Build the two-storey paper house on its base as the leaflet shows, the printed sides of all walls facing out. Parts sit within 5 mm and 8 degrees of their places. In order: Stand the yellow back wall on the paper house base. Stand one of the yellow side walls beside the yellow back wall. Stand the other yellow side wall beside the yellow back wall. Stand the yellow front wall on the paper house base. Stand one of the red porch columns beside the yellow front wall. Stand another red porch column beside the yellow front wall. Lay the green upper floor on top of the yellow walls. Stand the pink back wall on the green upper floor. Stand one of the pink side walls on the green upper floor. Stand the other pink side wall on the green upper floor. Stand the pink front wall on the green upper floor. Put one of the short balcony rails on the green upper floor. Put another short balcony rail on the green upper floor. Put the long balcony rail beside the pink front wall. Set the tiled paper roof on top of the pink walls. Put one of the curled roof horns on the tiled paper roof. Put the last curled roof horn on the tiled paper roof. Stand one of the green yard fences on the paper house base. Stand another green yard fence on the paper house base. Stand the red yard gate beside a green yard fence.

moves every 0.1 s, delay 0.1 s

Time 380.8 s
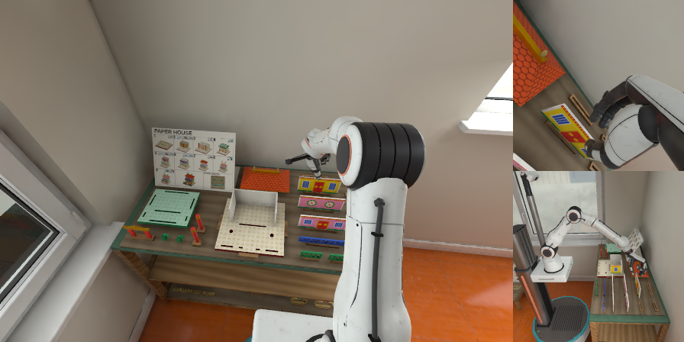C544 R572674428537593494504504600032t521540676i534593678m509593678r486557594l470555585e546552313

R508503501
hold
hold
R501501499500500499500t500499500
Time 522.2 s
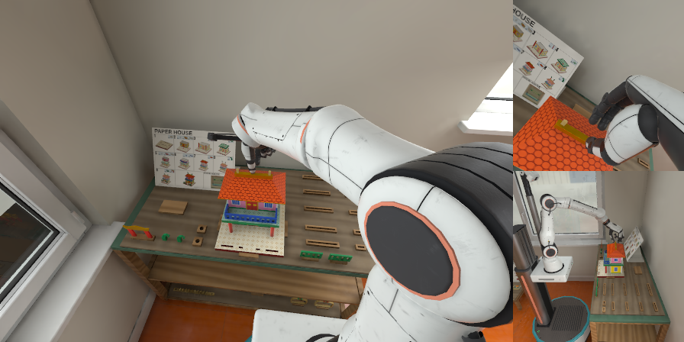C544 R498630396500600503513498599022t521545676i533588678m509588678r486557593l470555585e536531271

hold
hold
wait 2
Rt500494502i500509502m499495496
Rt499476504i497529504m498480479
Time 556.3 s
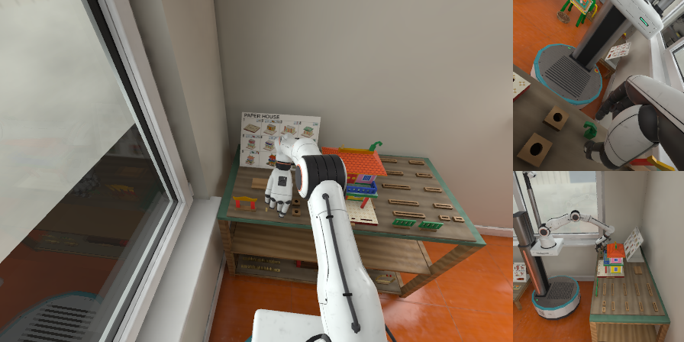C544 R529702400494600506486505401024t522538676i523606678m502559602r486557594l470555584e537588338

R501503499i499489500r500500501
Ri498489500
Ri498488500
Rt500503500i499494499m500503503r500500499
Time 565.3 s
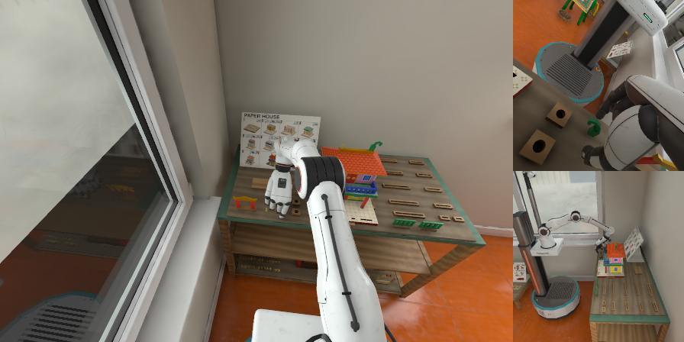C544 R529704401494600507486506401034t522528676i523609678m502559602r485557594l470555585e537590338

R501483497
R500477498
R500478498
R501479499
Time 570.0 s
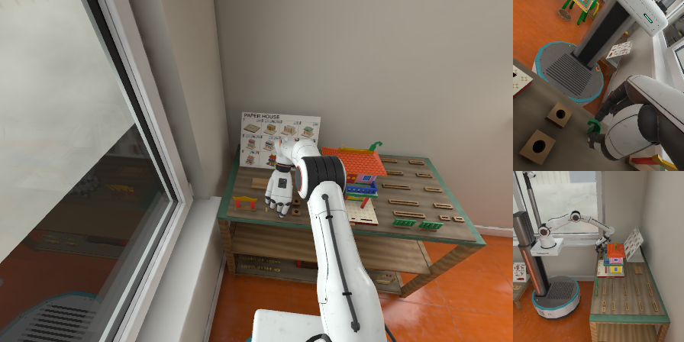C544 R529704400494600507486506401004t522554676i523600677m502560596r486557587l470557578e538589338

Rt501510497m500501497r500501496l500501497
Rt501511497i500497500m500501497r500501496l500501497
Rt501511497m500502498r500501496l500501497
Rr500501497
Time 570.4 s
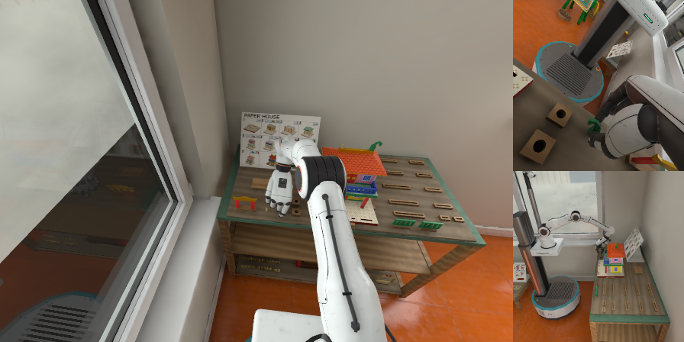C544 R529704401494600508486507401002t521555676i523597677m503561591r486559582l469558574e538589338

Rm500502499r500502498l500501498
Rm499502499
Ri500499500
Rr500501499
hold
Rm500501500
hold
hold
hold
hold
Rl499500500
hold
hold
Rl501500500
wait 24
R501499499500500500500
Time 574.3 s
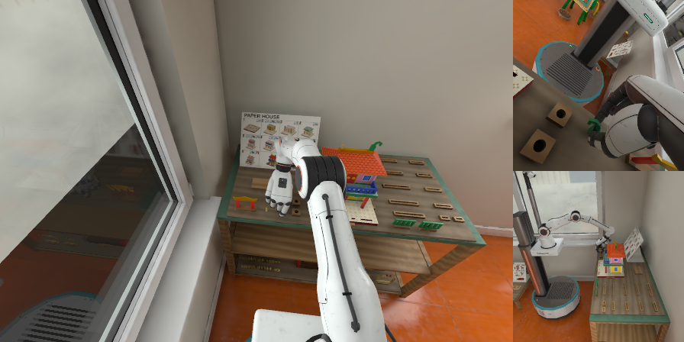C544 R529704401494600508486507401003t521556676i523596677m503564589r486561579l468559572e538589338

hold
Rt501512497i500497499
R500499497
Rm498500500
Rt501505498i499500500m498500501r500499502l501499502
Rt500489500i499504501m498498506l501498505
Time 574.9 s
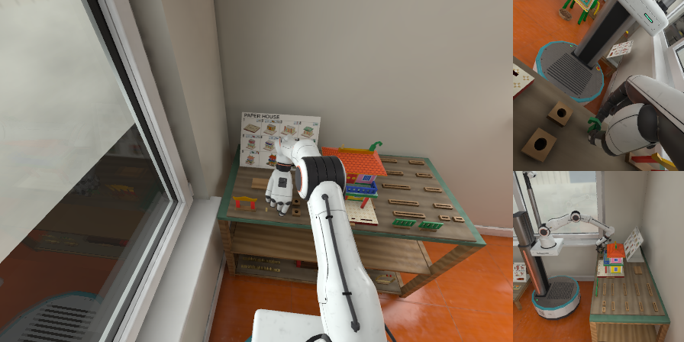C544 R529704401494599508486507401000t521558676i523595676m502564589r486561579l468559572e538589338

Rt501479501i499509502m499498511r501495509l500498507
Rt500476500i498508501m499499511r501498507l501497509
Rt500480500i499503500m499499509r501499504
Rt499490500i499499500r501500503l502499504
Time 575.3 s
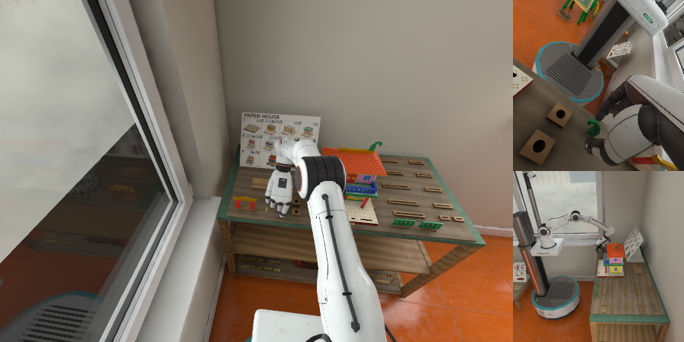C544 R529704401494600508486507401023t522539677i522605678m502561597r486558588l468556580e538589338

Rm500501504r500500503l501500502
Rm500500503r500500503
Rm500501503r500500503
Rm500501504
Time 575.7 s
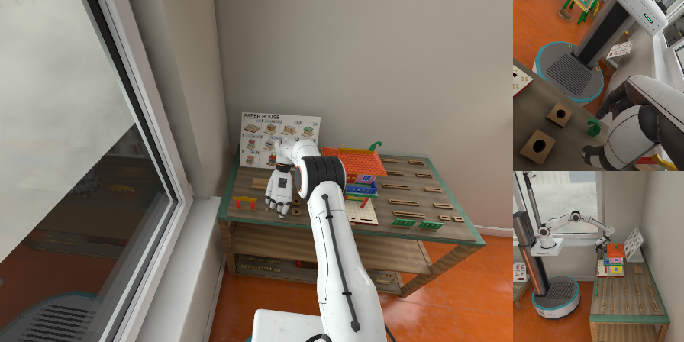C544 R529704401494600507486507401034t521529677i523608678m502559601r486557592l470555584e538589338

Rm500501502r499500502
hold
Rm501501502
R500493498
R500484497
R500478497
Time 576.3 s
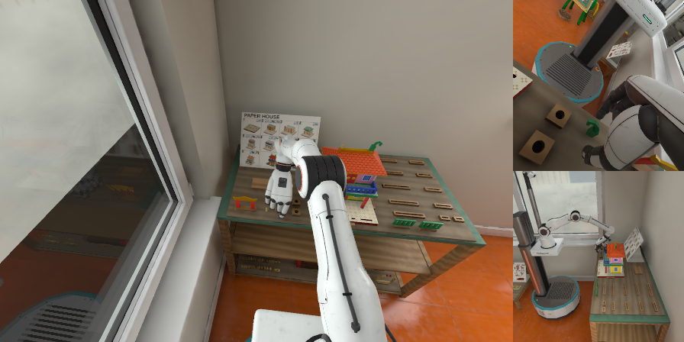C544 R529702400494600508486507401034t521529677i522609678m502559602r485557594l470555584e538589338

R501478498m500502502
R501478499r501500500
R501480499
R500487499
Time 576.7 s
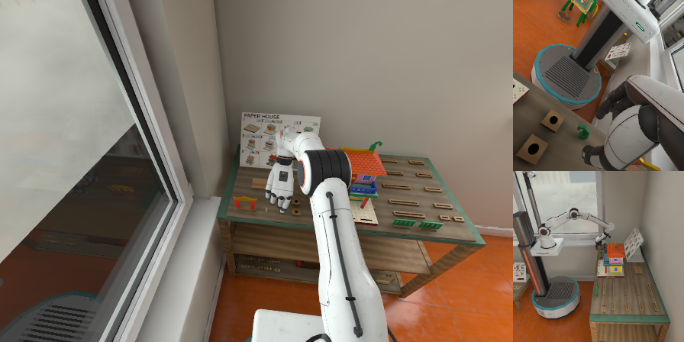C544 R529692400493599508486507401034t521529677i522609678m502559602r486557594l470555584e538582335

R500494499
hold
hold
R501505499499500500500t500504500m501503503
R501512499t500506500i499490500
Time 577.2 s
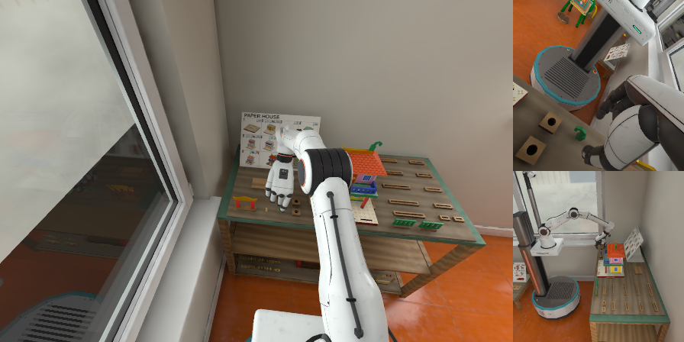C544 R529690400494600508486507401034t521529677i522609678m502559602r486557594l470555584e538581335

R501518499i499488500
R501520499t500505500i499487500
R501519499t500504500i499487499
R500517499t500501500i499495499
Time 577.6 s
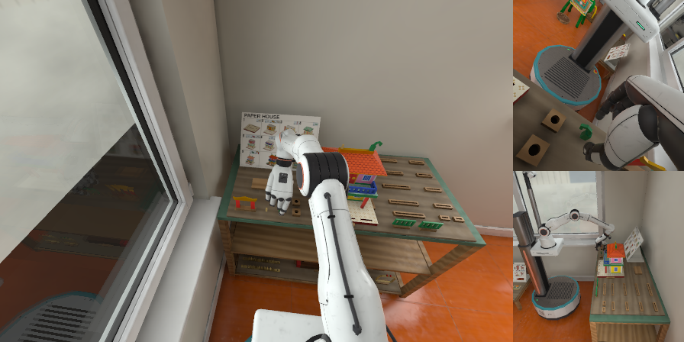C544 R529697400494600506486505401026t521535677i522607679m503559602r486557594l470555584e538586337

R500512499t501505499i500490498m501503502r500500498l501500499
R501508499t500502500i499493499m501503504r500500501l501500500
R501503499t500501500i499489500m500503504r500500501
Rt500500499i499497500r499500500
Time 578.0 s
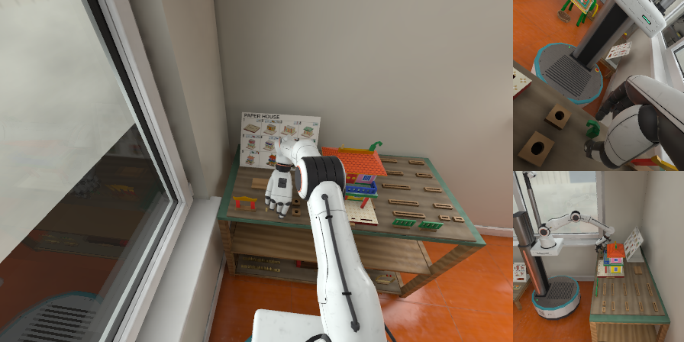C544 R529704400494600506486505401021t522540676i523604678m504559601r486557593l470555584e537590338

Rt500506498i500491498m500503500r500500497l500501498
Rt500499500i499495499m500503504r500499500l500500501
Ri499492500r500500501l500500501
Ri499500500
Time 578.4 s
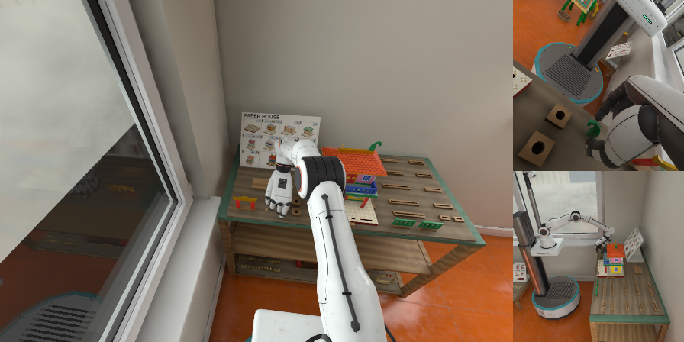C544 R529704400494600507486506401020t522541676i523604678m503560601r486557593l470555584e538589338

Rt500503500i499493499m500502501r500501498l501500498
Rt500501500i499495499m500503503r500500501l501500500
Rt500503501i499496500r500500501
Rm500502504l500500501
Rt500503500
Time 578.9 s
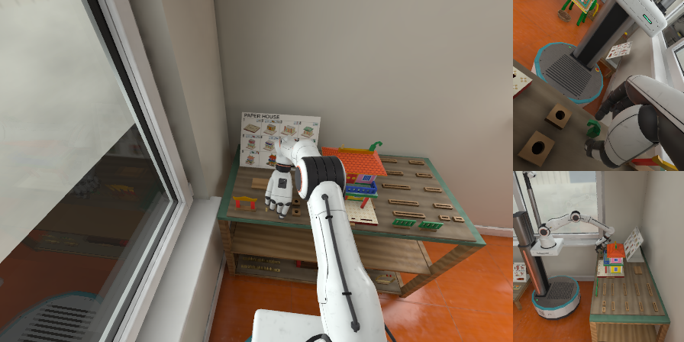C544 R529704400494600507486506401020t522541676i524605678m503560602r486557594l470555584e538589338

Rt500504500
Rt500505500
hold
Rt500504500
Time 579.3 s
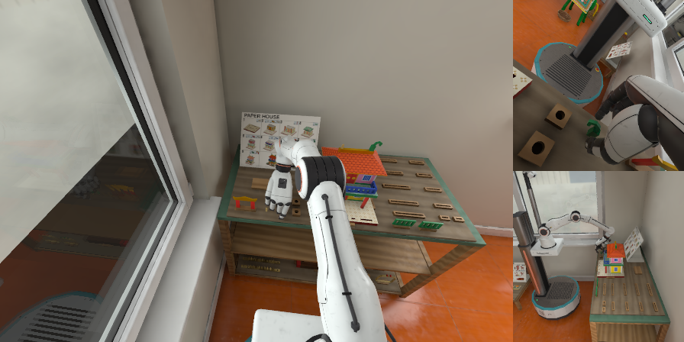C544 R529704400494600507486506401016t522545677i524606679m503560603r486557594l470555585e538589338

Rt500504500i499499500
Rt500504500m499502503
Rt499504499i498499499
Rt499504499i498499499
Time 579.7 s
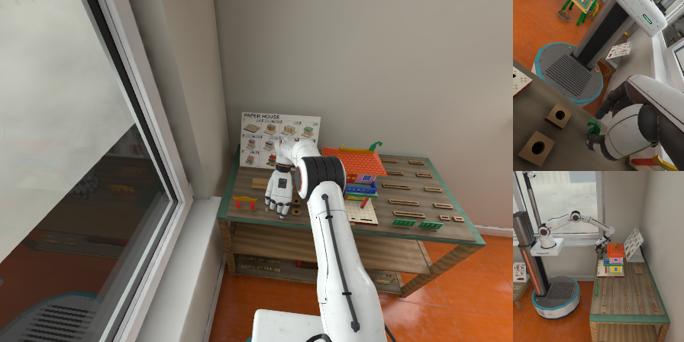C544 R529704400494600507486506401012t522550677i524608679m503560603r486557594l470555585e538589338

Rt500501499i499497499m500502502r500500499
Rt500505498i499493499m500502499r500500497l501500498
Rt501509497i500489499m500500496r500500496l501500496
Rt501510497i500488499m500499495r500500496l501501496
Rm500500495r500500496l501501496
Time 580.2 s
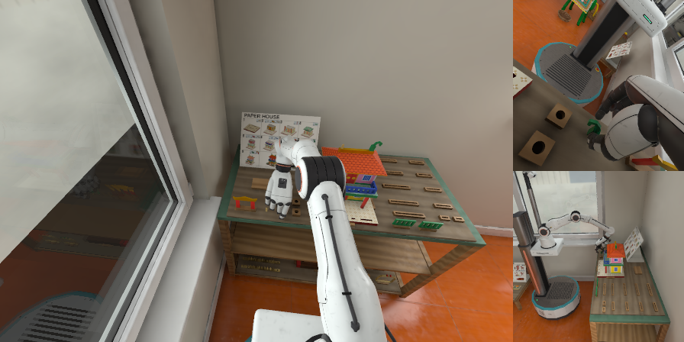C544 R529704400494600507486506401008t522553676i524605678m503560601r486557591l470555583e538589338

Rm500500495r500500496l501501496
Rt501509497i499496499m500500496r500501496
Rt501510497m500501497r500501496l500501497
Ri499498500m500501497r500501496l500501497
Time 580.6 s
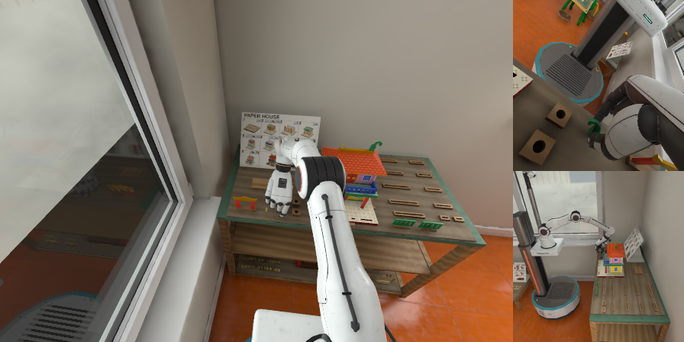C544 R529704400494600507486506401002t522554676i524596677m503559594r486557586l470557577e538590338

Rm500502498r500501496l500501497
Rt500510498i499498500m500502498r500501497l500501497
Rt500511497r500501497l500501498
Rm500502499r499502498
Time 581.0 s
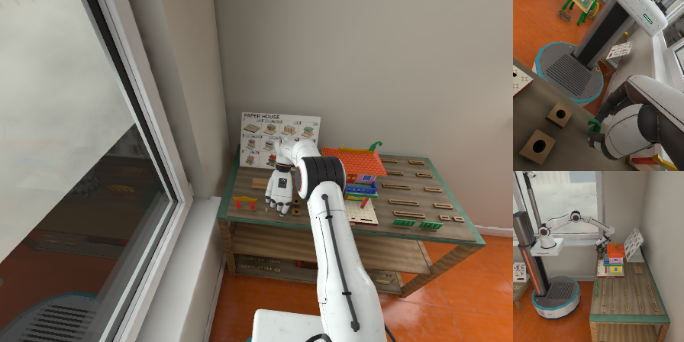C544 R529704400494600507486506401002t522555676i523595677m503561591r486559581l469558574e538590338

Rm500502499
Rr500502499
hold
hold
hold
Rl500501500
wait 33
R501499499500500500500
hold
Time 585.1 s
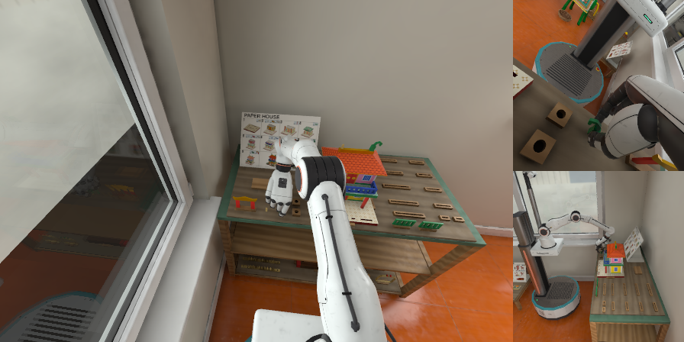C544 R529704401494600507486506401002t521555676i523594677m503564589r486561579l468560572e538590338

Rt501511497i500497499
R500499497
Rm498500500l500499500
Rt500502499i499501501m498500502r500499502l500499502
Rt500485501i499507502m498498507r501495505l501497506
Rt500473501i499511502m499498511r501497512l501498507
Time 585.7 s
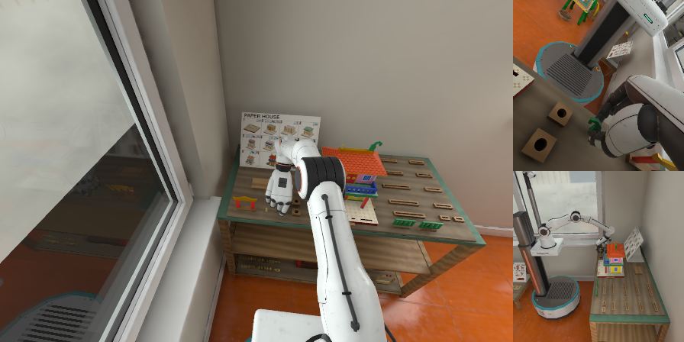C544 R529704401494600507486506401001t521556676i523594677m502563590r486560581l468559574e538590338

Rt500474501i499508501m500499513r501498507l501497509
Rt500485500m500499507r501500504l501499506
Rm500500504r500500503l501499504
Rm500501504
